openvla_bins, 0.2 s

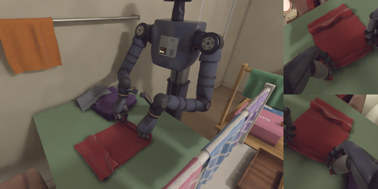R -100 146 888, 30 79 53, -69 56 -46, 2, tips 16 41 122, 21 58 125, 4 58 125, -12 55 121, -28 57 109. L 8 203 801, 0 63 78, 69 -56 46, 1, tips 17 -42 122, 21 -57 125, 4 -59 125, -12 -54 122, -28 -56 110. Base. Camera 1441, 3 -85 -53

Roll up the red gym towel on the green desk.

127 128 128 129 128 127 0 128 128 128 128 128 128 128 128 128 128 126 128 128 128 128 127 128 128 129 129 126 0 128 128 128 128 128 128 128 128 128 128 128 128 128 128 128 128 128 128
